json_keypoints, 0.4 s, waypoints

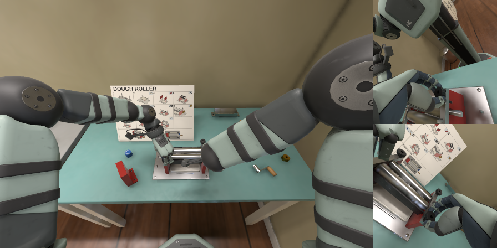R 423 -85 978, -1 1 -100, 99 -15 -1, 17, tips 13 24 104, 20 54 106, 5 54 106, -8 36 47. L 426 81 978, 0 -2 -100, 76 65 -1, 16, tips 13 -25 104, 21 -55 106, 5 -54 105, -8 -36 47. Base. Camera 137 -1 1481, 70 -1 -72, -2 -100 0
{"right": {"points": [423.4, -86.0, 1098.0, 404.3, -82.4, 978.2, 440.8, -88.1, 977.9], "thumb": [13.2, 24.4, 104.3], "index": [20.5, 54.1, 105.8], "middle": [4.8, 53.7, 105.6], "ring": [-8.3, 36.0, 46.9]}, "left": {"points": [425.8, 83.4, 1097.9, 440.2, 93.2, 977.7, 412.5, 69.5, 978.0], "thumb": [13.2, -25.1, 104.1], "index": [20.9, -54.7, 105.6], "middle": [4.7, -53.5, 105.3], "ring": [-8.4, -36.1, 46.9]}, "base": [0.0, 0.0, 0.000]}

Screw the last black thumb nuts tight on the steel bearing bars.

{"right": {"points": [423.1, -85.5, 1098.2, 414.6, -77.1, 978.3, 430.0, -92.8, 978.2], "thumb": [16.2, 44.8, 97.2], "index": [18.0, 41.0, 101.5], "middle": [4.8, 43.3, 101.4], "ring": [-8.3, 36.0, 46.8]}, "left": {"points": [426.0, 81.5, 1099.2, 436.9, 81.2, 979.2, 415.4, 79.5, 979.2], "thumb": [12.7, -39.8, 99.1], "index": [18.8, -44.7, 102.4], "middle": [4.7, -44.5, 101.3], "ring": [-8.4, -36.3, 46.6]}, "base": [0.2, -0.2, 0.000]}
